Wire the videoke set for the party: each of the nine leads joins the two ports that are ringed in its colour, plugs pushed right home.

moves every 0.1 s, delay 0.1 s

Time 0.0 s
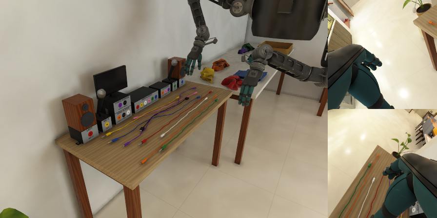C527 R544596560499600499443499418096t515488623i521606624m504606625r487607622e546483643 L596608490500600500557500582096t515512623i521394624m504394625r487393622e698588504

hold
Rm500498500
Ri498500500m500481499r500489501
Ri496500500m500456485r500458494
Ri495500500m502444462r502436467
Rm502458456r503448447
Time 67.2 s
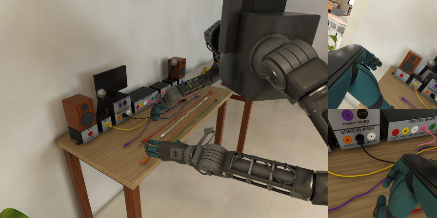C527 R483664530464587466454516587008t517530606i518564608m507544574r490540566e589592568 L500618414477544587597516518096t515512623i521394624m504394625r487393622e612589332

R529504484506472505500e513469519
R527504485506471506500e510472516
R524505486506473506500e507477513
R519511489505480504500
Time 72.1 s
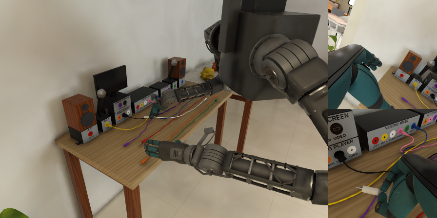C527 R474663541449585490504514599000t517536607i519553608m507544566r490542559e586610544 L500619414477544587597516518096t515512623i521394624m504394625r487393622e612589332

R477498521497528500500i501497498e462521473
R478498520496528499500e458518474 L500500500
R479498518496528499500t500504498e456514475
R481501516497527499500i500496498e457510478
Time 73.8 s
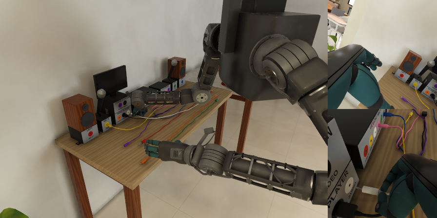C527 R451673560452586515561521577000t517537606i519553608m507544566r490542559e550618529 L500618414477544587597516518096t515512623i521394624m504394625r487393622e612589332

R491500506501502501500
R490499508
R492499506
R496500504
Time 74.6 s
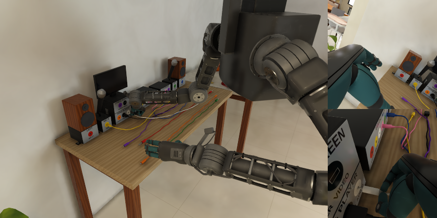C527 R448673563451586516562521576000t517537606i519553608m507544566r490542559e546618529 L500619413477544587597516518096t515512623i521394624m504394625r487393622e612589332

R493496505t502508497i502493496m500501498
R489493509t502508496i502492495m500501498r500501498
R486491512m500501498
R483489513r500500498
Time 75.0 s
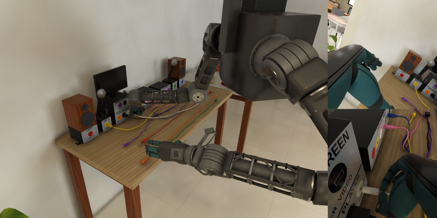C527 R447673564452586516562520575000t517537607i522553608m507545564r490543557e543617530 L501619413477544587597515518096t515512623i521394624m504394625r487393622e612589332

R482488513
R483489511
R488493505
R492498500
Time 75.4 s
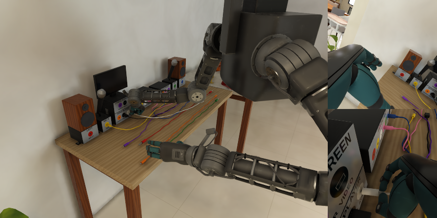C527 R447672565453587516563520575000t516536607i522553606m507545563r490543556e543617530 L501619413477544587597515518096t515512623i521394624m504394625r487393622e612589332

R494499499
Re499499503
hold
hold
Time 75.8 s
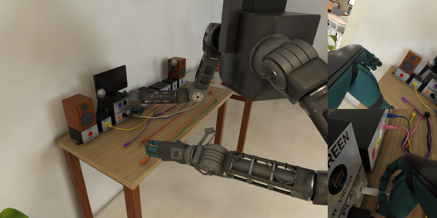C527 R447673564452586517562520575000t517536607i522553607m507545563r490543556e544617530 L500619413477544587597516518096t515512623i521394624m504394625r487393622e612589332

R494497502
R493496502
R493495503
R492494503
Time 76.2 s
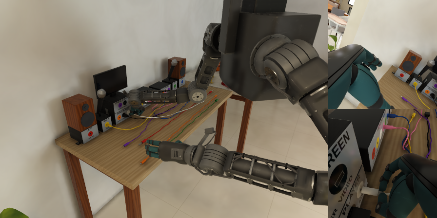C527 R447672564452586516562520575000t517536607i522553607m507545563r490543556e544617530 L501619413477544587597516518096t515512623i521394624m504394625r487393622e612589332

R492494504
R492494504
R492494504
hold
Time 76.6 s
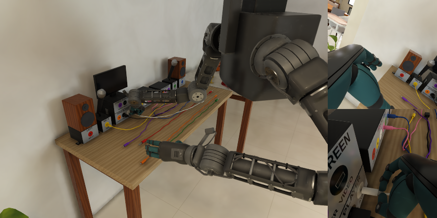C527 R447672564452586516562520575000t517536607i522553607m507545563r490543556e544617530 L501619413477544587597516518096t515512623i521394624m504394625r487393622e612589332

hold
R489493506t502511495i499492496
R486492508t502511494
R483489511i498491496
R484490512i498496499
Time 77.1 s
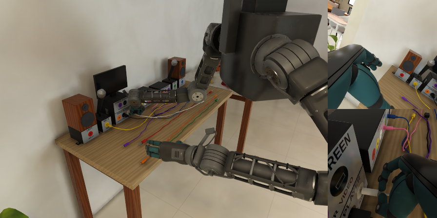C527 R445671565452586516562521576000t513539605i522547604m507545563r490543556e542616531 L501619413477544587597515518096t515512623i521394624m504394625r487393622e613589332

R492496509t504508497i498495498
R499500501i499494497
Rt504508496
Rt504509496
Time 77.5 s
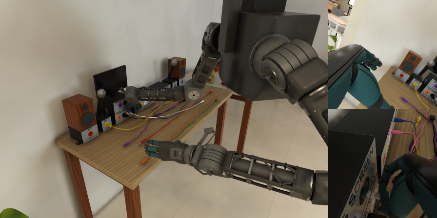C527 R442669568451586516562521576000t514541605i521549607m507545563r490543556e540616532 L500619413477544587597516518096t515512623i521394624m504394625r487393622e612589332

R500500500
hold
R500500500t504505498i500497498m500501498r500501499
Rt504501500i500500499m500500499r500501500
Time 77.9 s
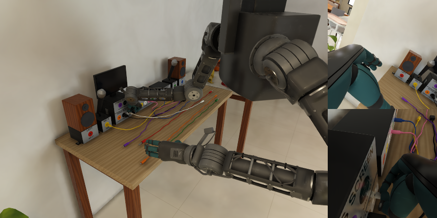C527 R442669568451586516562521576000t514541606i520549607m507545563r490543555e540616531 L500619413477544587597516518096t515512623i521394624m504394625r487393622e612589332

R500499500m500499503r500499503
Ri501500499m500499502r500498504
Rt502500499i500501500m500500502r500498504
R501500499t502495500i500507501m499500506r500499505
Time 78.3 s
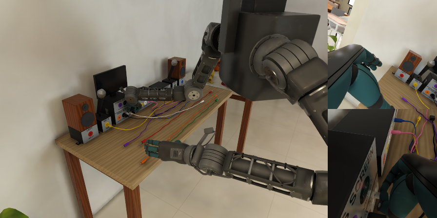C527 R442669568451586516562521576000t516540606i520551607m507545564r490542558e540616531 L500619413477544587597516518096t515512623i521394624m504394625r487393622e612589332

R502500499t501490501i499512501m499498508r500499506
Rt501490502i499512501m500499508r500499506
R503496498t500493500i498508500m500500505
R505488496t500498499i499503500 L500500500
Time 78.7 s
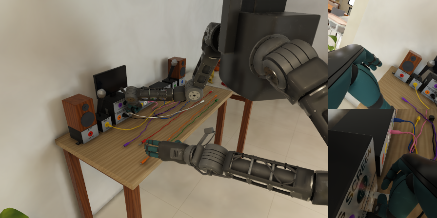C527 R442668567451586516562521576007t517531607i519563608m506543572r490540565e541616531 L500619414477544587597516518096t515512623i521394624m504394625r487393622e612589332

R511489492500498500500
R516496488499495499500i500499500m500500501
R519502487499494499500
R516503488499495499500
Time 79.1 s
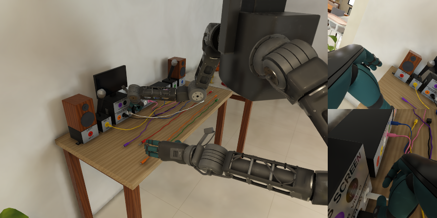C527 R448665564451586514559521578009t517530606i518564608m506544574r490540566e549618531 L500619413477544587597516518096t515512623i521394624m504394625r487393622e612589332

R510503492500497499500
hold
hold
hold
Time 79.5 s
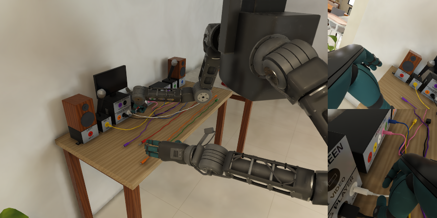C527 R451666561451587512556520581009t517530606i518564608m506544574r490540566e552618531 L500619413477544587597516518096t515512623i521394624m504394625r487393622e612589332

hold
R496504504
R492508507
R490510509499500501500 L500500500
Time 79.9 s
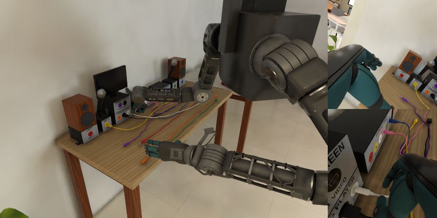C527 R450668562451587512556520581009t517530606i518564608m506544574r490540566e550618531 L500619413477544587597516518096t515512623i521394624m504394625r487393622e612589332

R491510507
R495511504
R498510501
R500506500
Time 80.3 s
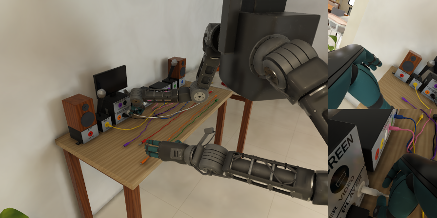C527 R447672564451586511556522580009t517530606i518564608m506544574r490540566e547617531 L500619413477544587597516518096t515512623i521394624m504394625r487393622e613589332

R501502500
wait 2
Rt500505501i500495500
hold
Rt500504500i500495500
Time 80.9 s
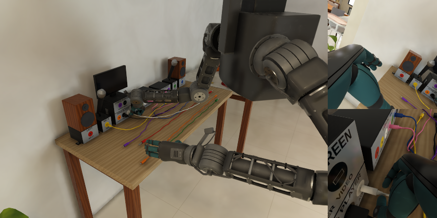C527 R447673564451586511555522580005t517532607i518562608m506544574r490540566e547617531 L500619413477544587597516518096t515512623i521394624m504394625r487393622e612589332

Ri501494500
Rt501497500
Ri501494500
Rt500497500i500494499
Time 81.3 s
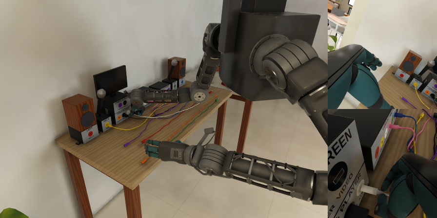C527 R447673564451586511555522580001t518533607i519555608m506544574r490540566e547617531 L500619413477544587597516518096t515512623i521394624m504394625r487393622e612589332

Ri501495499
Ri501495498
Rt500503499i500499499m500500499
Rt500505498i500497498m500500497r500500497
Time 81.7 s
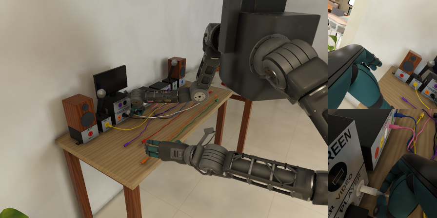C527 R447673564451586511556521580001t517531607i520550608m506544574r490540566e547617531 L500619413477544587597516518096t515512623i521394624m504394625r487393622e612589332

Rt501507498i501496498
Rm500500497r500500497
R499500501t501506497i501494496m500500497r500500497
R496498503t501508496i501492495m500500497
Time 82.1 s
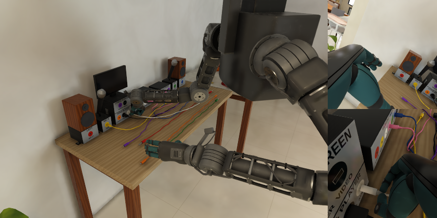C527 R447673564451586511556521580000t518534607i520550608m506544571r490540563e547617531 L500619413477544587597516518096t515512623i521394624m504394625r487393622e612589332

R493496506t501508496m500500497r500500497
R489493510m500500497r500501497
R485490513m500500497e488495509
R486491512m500500497r500501497
